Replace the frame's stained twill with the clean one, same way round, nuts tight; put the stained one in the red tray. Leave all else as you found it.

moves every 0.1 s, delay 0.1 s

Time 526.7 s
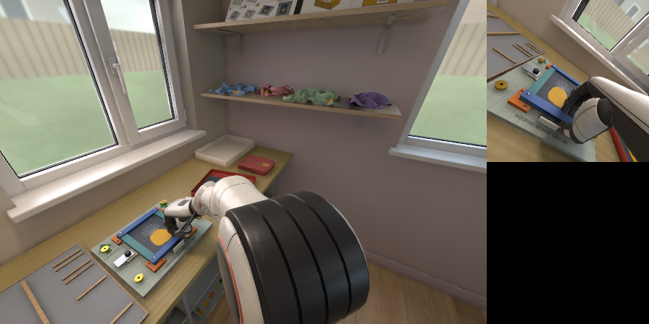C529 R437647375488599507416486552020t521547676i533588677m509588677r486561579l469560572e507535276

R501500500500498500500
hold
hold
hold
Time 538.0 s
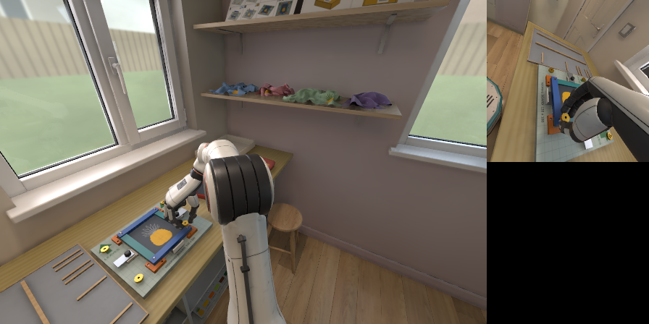C529 R442640384500600500411500454017t521548676i534586678m508587677r485561580l469559573e497543311

R504502498
R503502499
R502503499
R501504499
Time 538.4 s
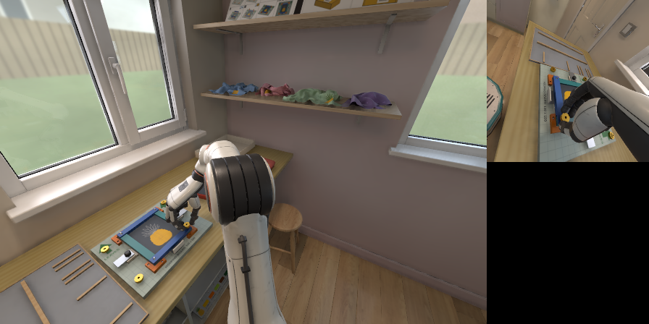C529 R443642384500600500411500454017t521548676i534586678m508587677r485561580l469559573e497543311

R500505499
hold
R501499499
hold
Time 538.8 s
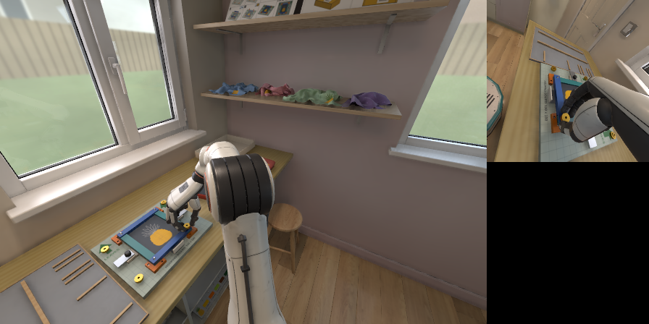C529 R443643384500600500411500454017t521548676i533586678m508587677r485561580l469559573e497543311

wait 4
R500500498
R499500498501503500500
R500500498501522500500
R500499498500542500500
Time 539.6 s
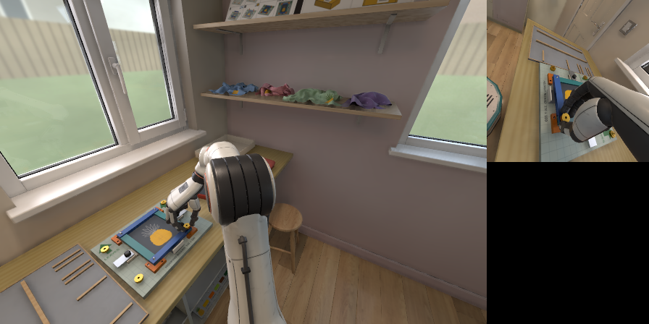C529 R443643383500600500409500460017t520548676i533586678m508587677r485561580l469559573e497543310

R501499498500547500500
R501499499501544500500
R501499499502538500500
R501499499502532500500
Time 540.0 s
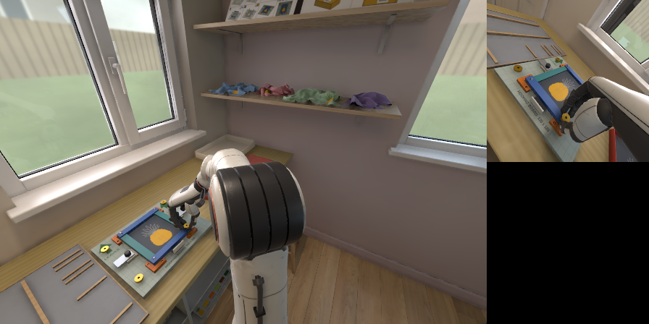C529 R443643383501600498405501531017t520548676i533586678m508587677r485561580l469559573e503536289

R501499499502527500500
R501500500502525500500
R501499500502522500500
R500499500502513500500
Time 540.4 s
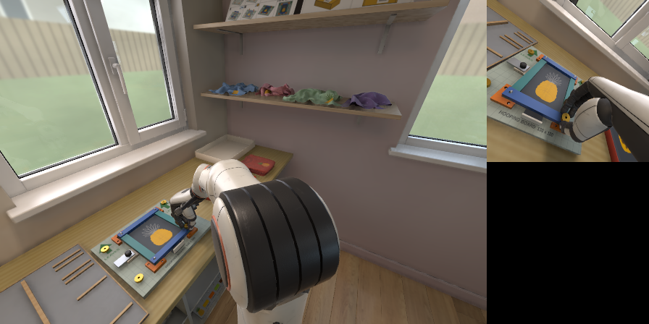C529 R443643383500600499421501562017t520549676i534586678m508587677r485561580l469559573e505535281

hold
hold
R501499500500501499500t502505499i499496499m501496499
R500500500500508499500t502507498i499495498m501495498
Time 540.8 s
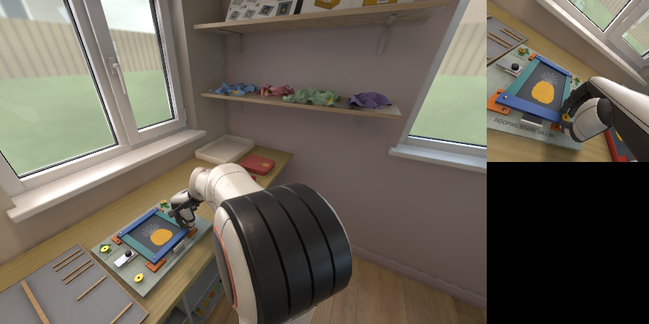C529 R443643383500600500426500568017t520549676i534586678m508587677r485561580l469559573e506535278

R499500500500514500500t502508498
R499499499500516500500t502510497
R500499499501516500500t502512497i499495499m499494498
R500499499501517500500t503513496i499494498
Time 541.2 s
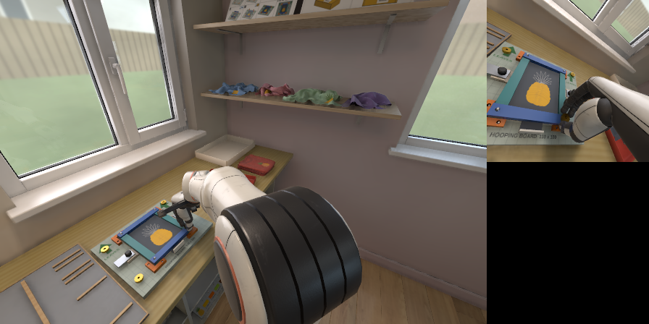C529 R442643383500600500444500583017t520548676i533586677m509587677r485561580l469559573e507535276

R500499499500516500500t503514496i499493498m499493497
R499500500500516500500t503513496
R500500500500517499500
R500499499500518499500
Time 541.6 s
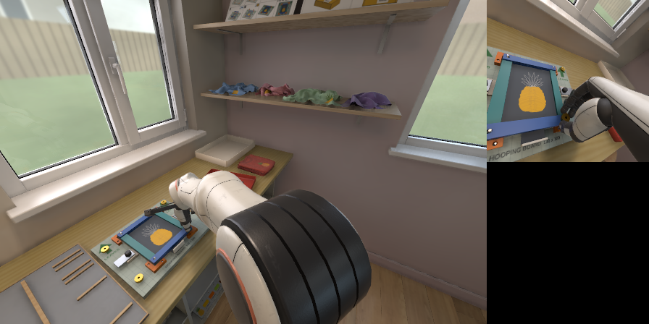C529 R442643383500600500467500594016t521549676i534585677m508587677r485561580l469559573e508535275

R500499499500520499500
R500500500501521500500
R500500500501521499500
R501499500500527499500
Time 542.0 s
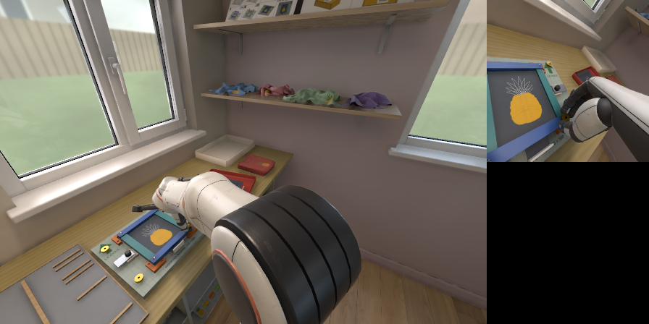C529 R442643383500600500497500600016t521549676i534585677m508587677r485561580l469559573e506535277

R501500500499537499500
R501500500500544499500
R501500500500547499500
R501500500500549499500
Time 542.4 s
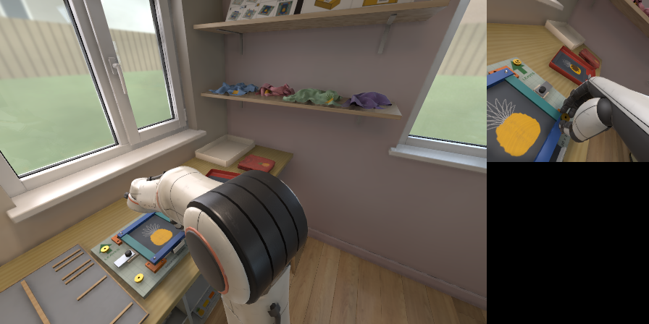C529 R442643384500600501549500587016t522549676i534586678m508586677r485561580l469559573e500536284

R501500500499549499500
R501500500499549499500
R501500499498549500500t500513497
R501501499498549500500
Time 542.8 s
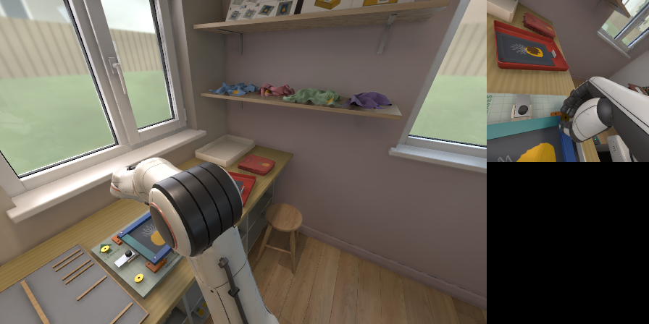C529 R442642384500600501598500521016t522549676i534586678m508586677r485561580l469559573e480544303

R502501499498548500500
R502501499499548500500
R502500499499548500500
R501500499499541501500
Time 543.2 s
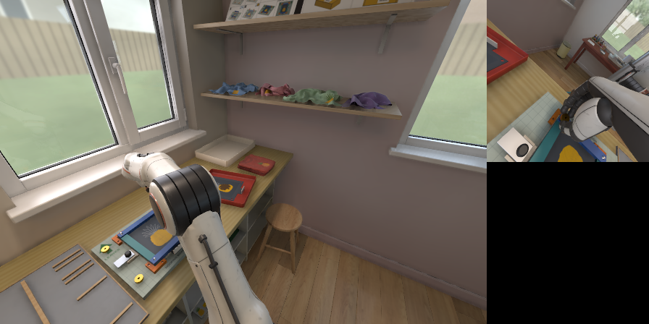C529 R442643383501600502591500458016t521548677i534585677m508586677r485561580l469559573e474551314

R501500500498523501500
hold
R501500499t502512496i498494498m501494498
Rt502511496m501495498
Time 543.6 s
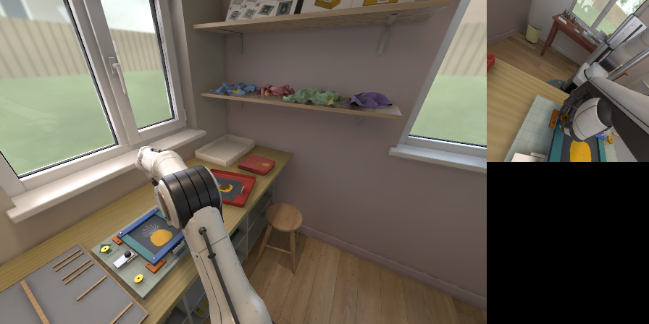C529 R442643383501600500574500433016t520548677i534585677m509586677r485561580l469559573e474556321

Rt501507498i499497499m500497499
R500500499t500502500i500499500m499499500
R499500499t500500501i501501500m499501500
Rt500499500i500501500m500502500
R500500499500492501500t500498500i500502500m500502500
R500500500500472501500t500497500i500502500m500503500
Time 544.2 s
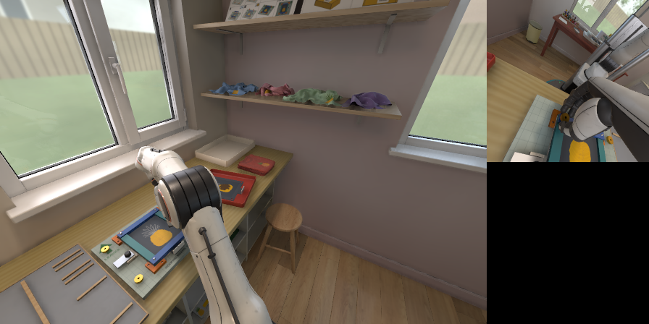C529 R442643383500600500575499434019t521547677i534587678m508588677r485561580l469559573e474556321

R500499499500456500500t500494500i500505500m500505500r500498503l501498503
R500498499501449500500m500505500r501496505l501497504
R501498500501448500500i500502500m500502500r500497509l501496505
R500498500501448500500m500499500r500499506l501499507
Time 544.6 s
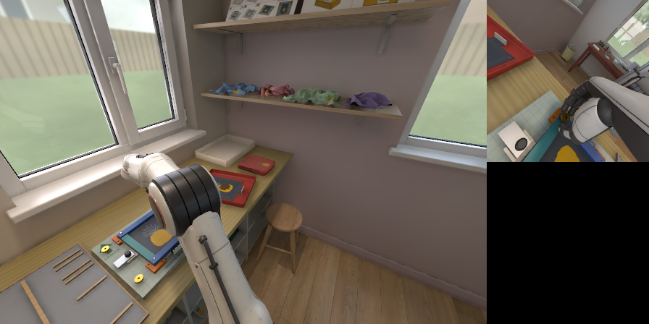C529 R442643383500600499599500484030t520542677i534592678m508593677r486559583l469557575e475549311

R500498499501449500500r500500504l501500505
R500497499501450500500t501500500r500500503l501500505
R501497499501450501500i499501500r500500503
R502498498501450501500r500500503
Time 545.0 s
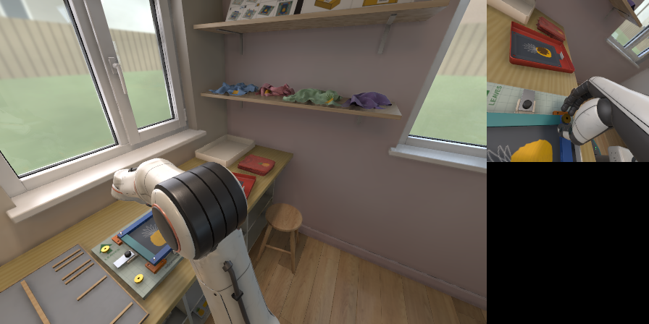C529 R442643384500600499581500559031t523540677i534591678m508592677r486557589l470556582e487540295

R502499498501452501500t495502499r500500503l500500501
R502498498501457501500t494502499l500500501
R502498499501461501500
R502498499501466501500t497500500
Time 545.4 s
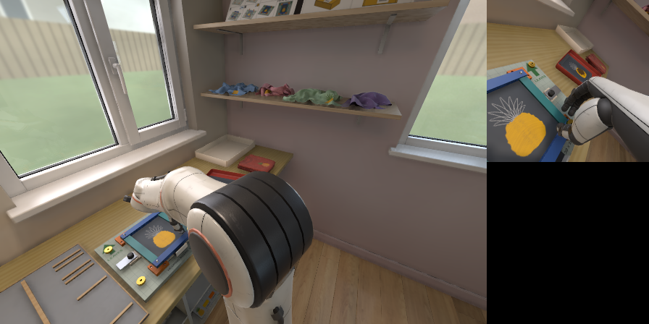C529 R442643384501600499523501597030t523541676i533592678m508592677r486557593l470555584e502536282

R502498500501475501500t500499500
R501498500501481501500
R501499501500482501500
R502499501500482501500
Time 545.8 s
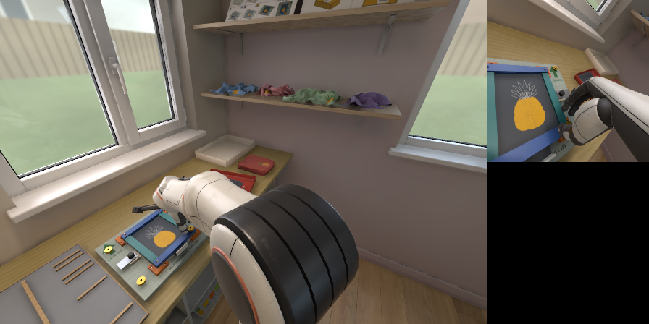C529 R442643383502600500478501598030t521541676i533592678m508592677r486557594l470555585e507535276

R502499501500483501500
R502499501500483501500
R502499501500484501500t497500500
R502499502501484501500
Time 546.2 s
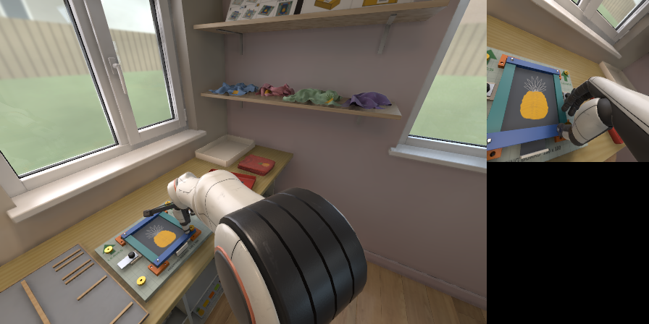C529 R442643383501600499453501588031t524540676i533592678m508592677r486557594l470555585e507535276

R502499501500484501500
R502499501500484501500t496501500
R502499502500483501500
R502499502500481501500
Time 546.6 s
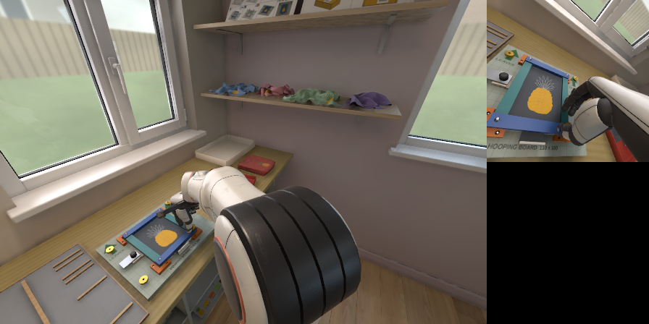C529 R442643383501600500435501576030t523541677i533592678m508592677r486557594l470555585e507535277

R501499502500479501500t496500500
R501499502500477501500t496500500
R501499502500476501500t496500500
R501499502499473501500
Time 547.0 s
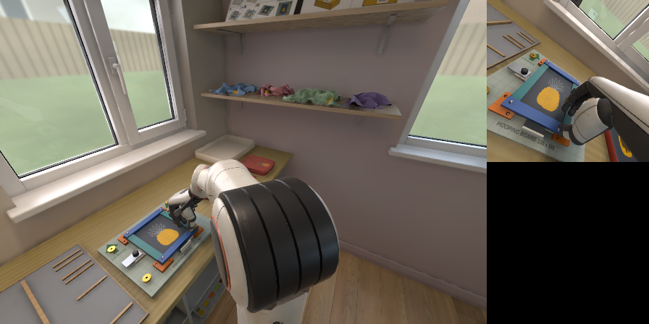C529 R442643383501600501412500548030t522541677i533592678m508592677r486557594l470555585e504536285

R501500501499467500500
R501500502500461500500
R501500502499455500500
R501500502498451500500
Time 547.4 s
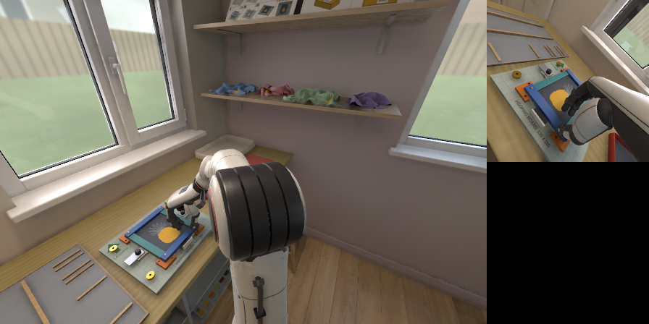C529 R442643383501600502400501497030t521541677i533592678m508592677r486557594l470555585e500539300

R501500501498450500500
R501500501498451500500t499500500
R500500501498466500500
Rt499500500
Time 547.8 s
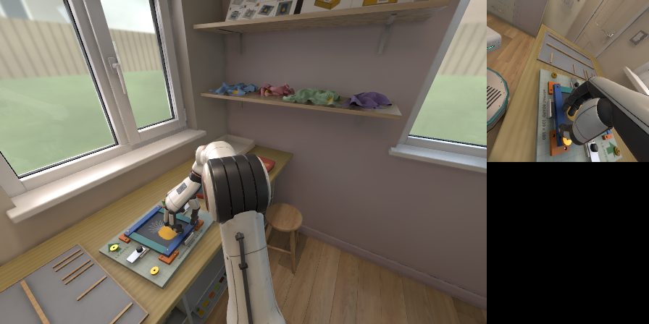C529 R442643383499600502423501436030t520541677i533592678m508592677r486557594l470555585e495545315

R501499500499498499500t501499500
hold
Rt502502500i500499500
Rt501505500i500494500m501494501
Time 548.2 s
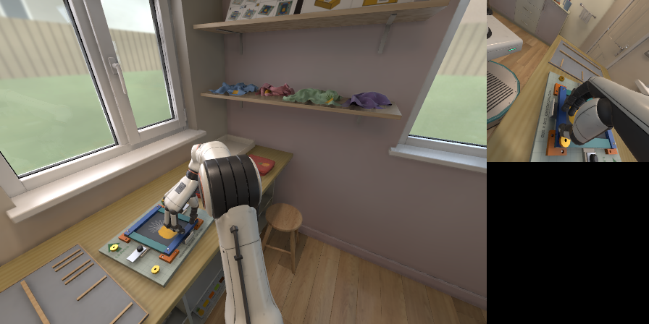C529 R442643384500600500431500428030t520542677i533592678m508592677r486557594l470555585e493547318

Rt501505500i500490500m501490501
Rt501505500i500496500m500496500
Rt500504500i500495500m500495500
Rt500504500
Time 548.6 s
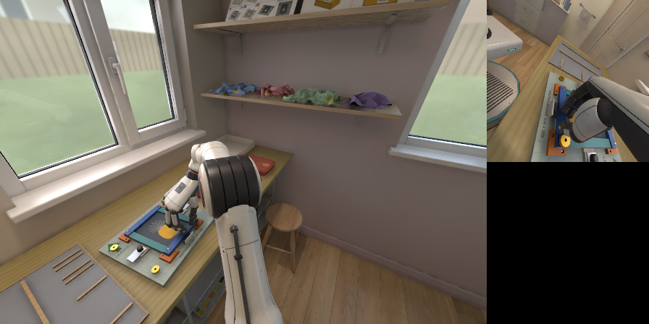C529 R442643384500600500431500428017t521547677i533585678m509584678r486557594l470555585e493548318

Rt500502499i500498499m500497499
Rt500501500i500499500m500499500
hold
hold
R500499499500501500500t500501500
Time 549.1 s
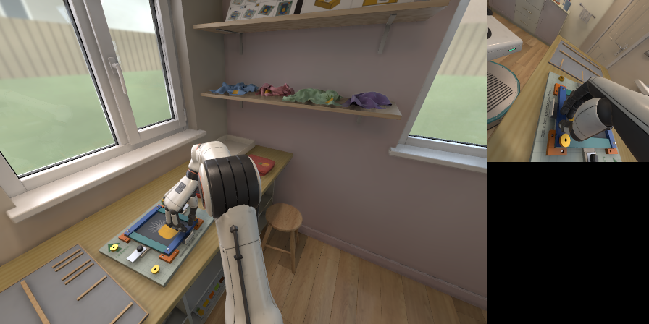C529 R442643384500600500431500428011t521550677i533582678m509582678r486557594l470555585e493548318

R500499499500517500500
R501499499500538500500
R502498499501549500500
R501498499501551501500
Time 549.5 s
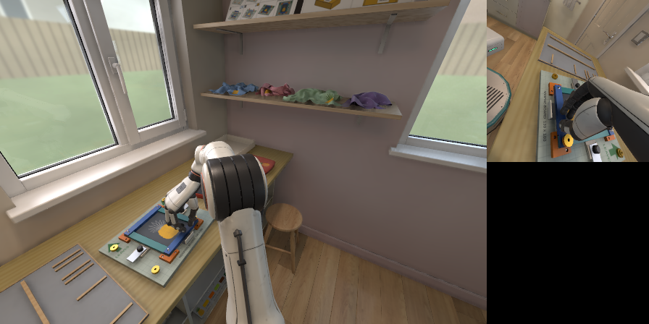C529 R442643383501600499409501458010t521551677i533582678m509582678r486557594l470555585e498542308

R501498499502548501500
R502498499502544501500
R501498499502539501500
R501499499502532500500
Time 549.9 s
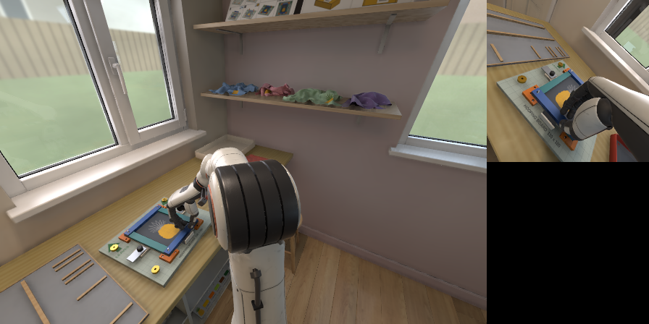C529 R442643384500600498404501526010t521551677i533582678m509582678r486557594l470555585e503536289

R500499499502526500500
R500498499502524500500
R500498499502523500500
R500499499501521500500
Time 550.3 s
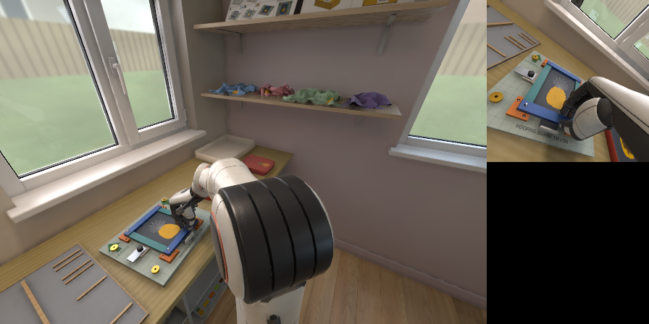C529 R442643384500600499422501562010t521551677i533582678m509582678r486557594l470555585e506535280

R500499499501518500500
R500499500501516499500
R500499500501516499500
R500499499501516500500
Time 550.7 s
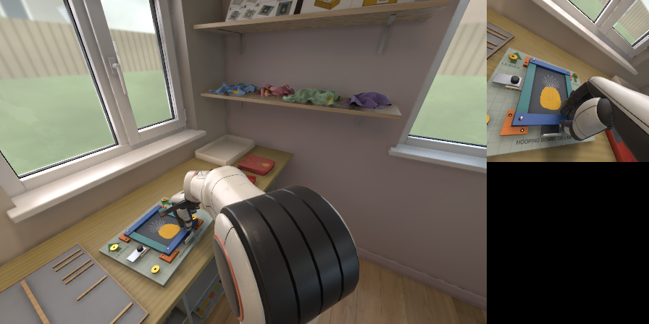C529 R442643384500600499442501581010t521551677i533582678m509582678r486557594l470555585e507535276

R500499499501516500500
R500499499500517499500
R500500500500517499500
R500499500500517499500
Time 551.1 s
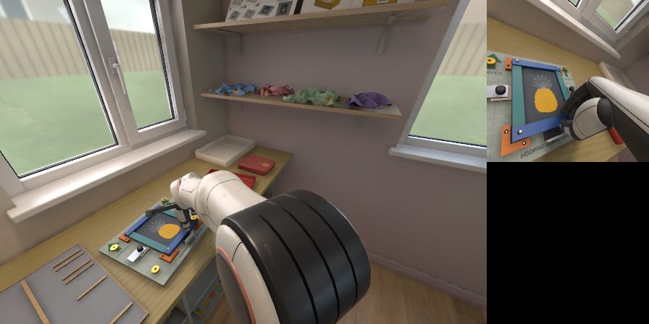C529 R442643383500600499465500594010t521551677i533582678m509582678r486557594l470555585e508535275

R500499500500518499500
R500499500500518499500
R500500500500520499500
R500501500500528499500
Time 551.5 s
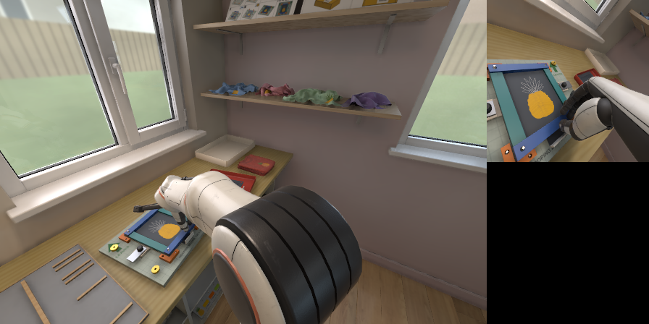C529 R442643383500600499492501600010t521551677i533582678m509582678r486557594l470555585e506535277

R500500500500535499500
R500500500500541499500
R500500500500545499500
R500501500500548499500
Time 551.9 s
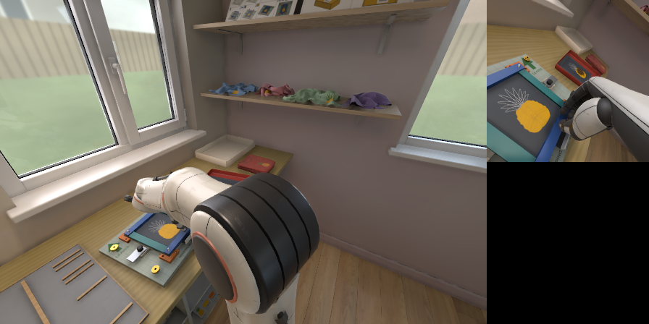C529 R442642384499600500538500593010t521551677i533582678m509582678r486557594l470555585e500536284

R500501500499550499500
R500502499498550499500
R501502499498551499500
R501501499498551499500
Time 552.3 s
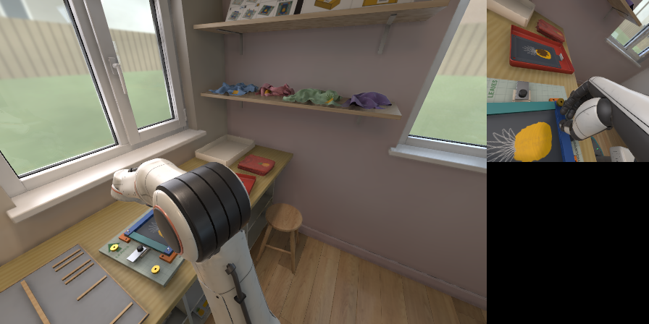C529 R442642384499600501594500533010t521551677i533582678m509582678r486557594l470555585e481544302

R501501499498551500500
R501502499498552500500
R501501499498551501500
R500501499499541501500
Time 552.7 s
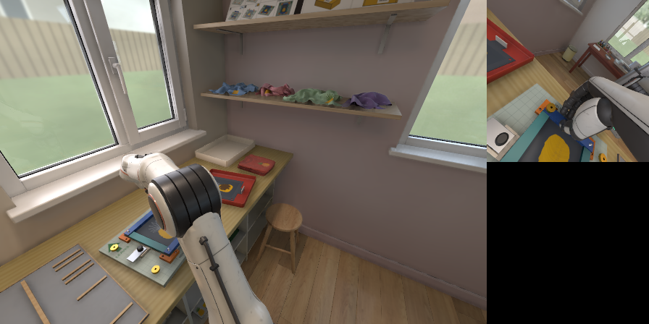C529 R442643383501600501590500457010t521551677i533582678m509582678r486557594l470555585e474554318

R501500500499521501500
hold
hold
R500500499
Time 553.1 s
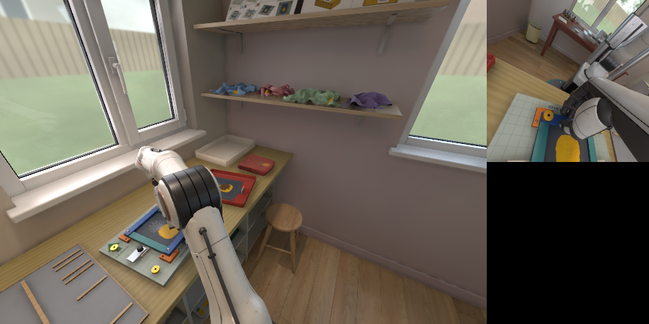C529 R442643384500600500574500433010t521551677i533582678m509582678r486557594l470555585e474556321

hold
R500498499t500498500i500502500m500502500
R501490501t500492500i500508500m500508500
R502482504500498500500t500487500i500513500m500513500
R507486514500494500500t500489500
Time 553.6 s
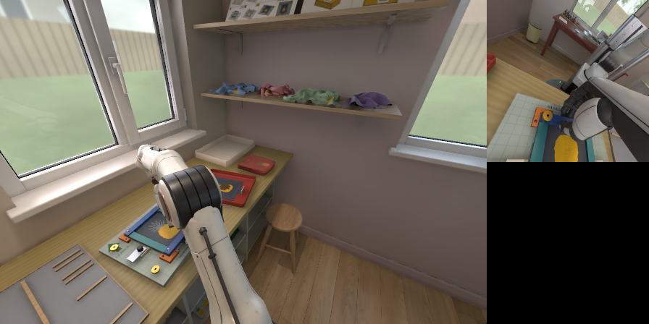C529 R442640384500600500575500434020t521546677i533587678m509587678r486557594l470555585e474555321

R511496524500490500500
R512501525500490500500
R509501519500490500500
R505500509501475500500
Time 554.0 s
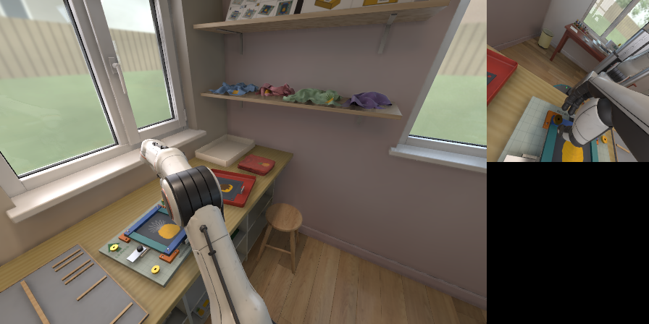C529 R446638393500600499583500444036t521538676i533595678m509595678r486557594l470555585e474557324

R502499503501457500500
R500497499501448500500
R500498499501447500500
R499498498501447500500
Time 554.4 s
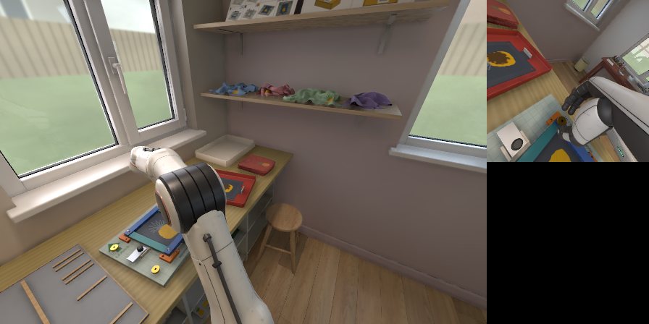C529 R447639395500600499599500515037t521538676i533595678m509595678r486557594l470555585e479547310

R499498498501447500500
R500498498501450501500
R500499498501451501500
R501498498501452501500
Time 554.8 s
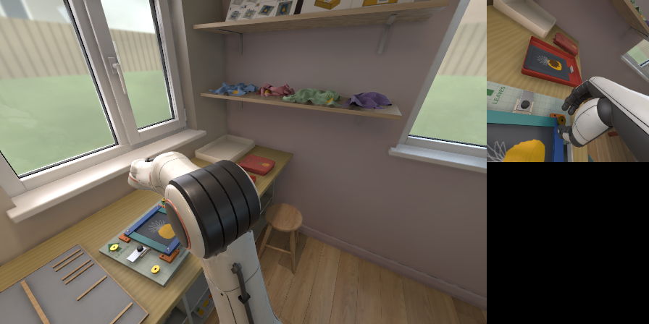C529 R447639395501600498560501580037t521538676i533595678m509595678r486557594l470555585e493538293

R501498498501454502500
R501498498501458502500
R501498499501468502500
R501498499501476502500
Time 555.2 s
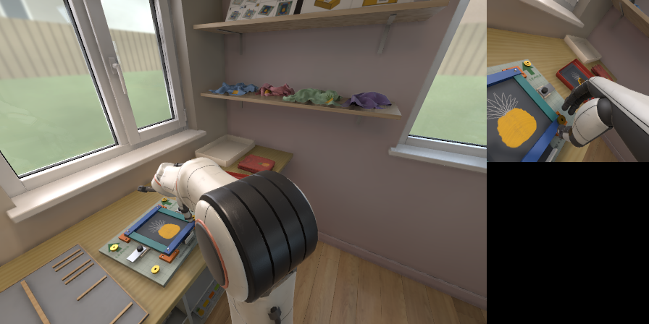C529 R447638395502600499507501600037t521538676i533595678m509595678r486557594l470555585e501536284

R500499499501479502500
R501499499501480501500
R501499500501481501500
R501499500500482501500
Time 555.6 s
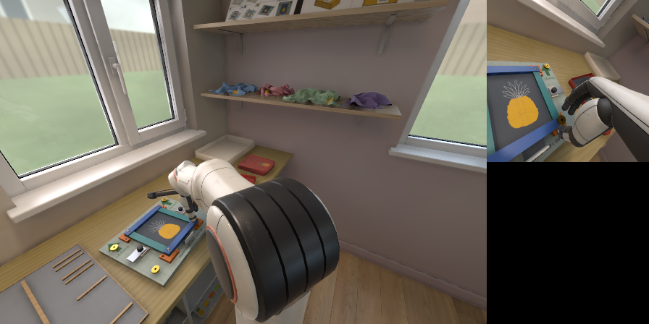C529 R447638395501600500471500596037t521538676i533595678m509595678r486557594l470555585e505535280

R501499500500482501500
R501499500500482501500
R501500500500482501500
R501500500499482501500
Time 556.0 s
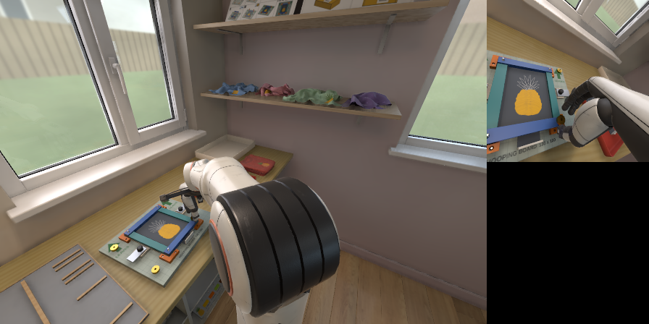C529 R447638395502600500445501584037t521538676i533595678m509595678r486557594l470555585e505535282

R501499500499482501500
R500499500500480502500
R500500499500478502500
R500499500499476501500
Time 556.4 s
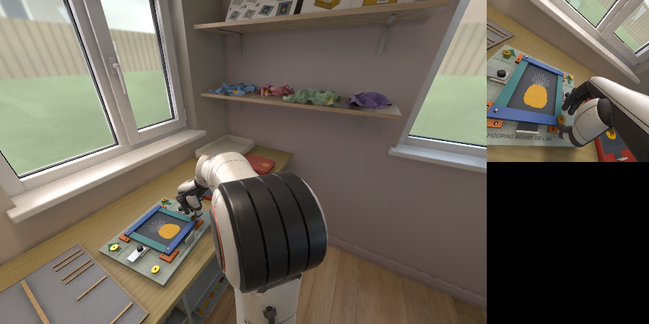C529 R447638395501600501422500563037t521538676i533595678m509595678r486557594l470555585e504536286

R500499500499476501500
R500500500499472501500
R500500499499465500500
R501500500499461500500
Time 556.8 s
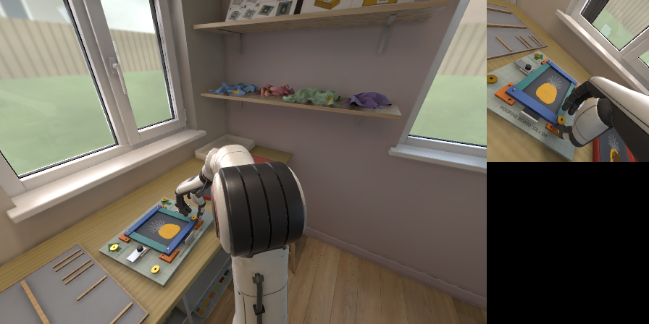C529 R447638395501600501405500530037t521538676i533595678m509595678r486557594l470555585e503537294

R500500500498456501500
R501500500498452500500
R501501500498450500500
R500501499498451500500
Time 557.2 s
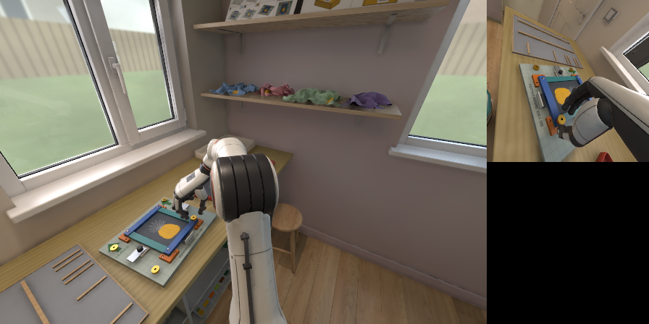C529 R447638395500600502407501462037t521538676i533595678m509595678r486557594l470555585e499544312

R499504499498465499500
R499507499498485498500
R501510499
R501509499499500499500
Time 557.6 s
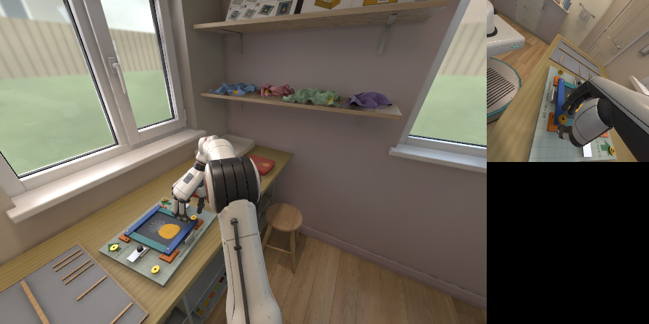C529 R447641395500600501431501428037t521538676i533595678m509595678r486557594l470555585e493552326

R500506499
R500502499
hold
hold
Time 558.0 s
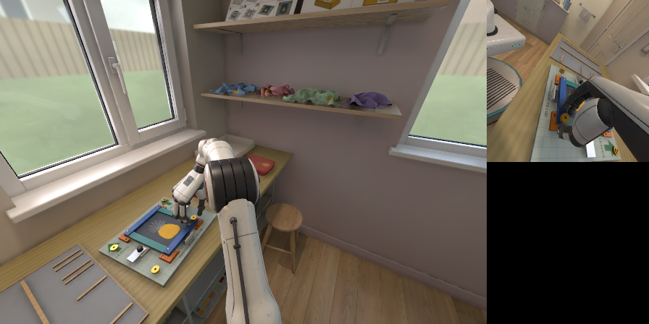C529 R447643395500600500431500428037t521538676i533595678m509595678r486557594l470555585e493553327

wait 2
Rt500504500i500497500m500496500
R500500498t500509500i500491500m500490500
Rt500512500i500488500m500487500
Rt500501500i500498500m500499499
Rt501505498i500498499m499498498r500500499l501500499
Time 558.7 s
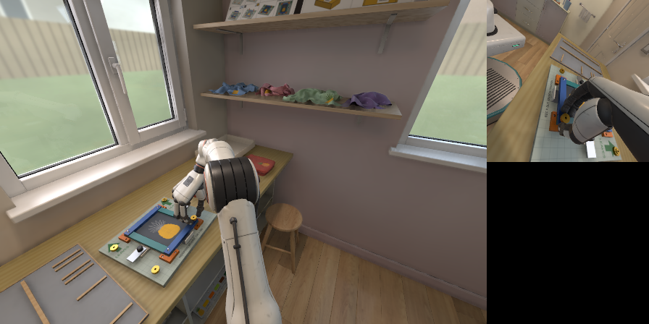C529 R447643395500600500431500428019t521545677i533586678m509586679r486557594l470555585e493553327

R501499499t501515495i499496497m499494496r500500496l501501496
Rt502524492i498490496m499489495
R500499498t501515495i499494498m500493497r500500496l501501496
R499498495t501513496m500493498r500500496l501501496
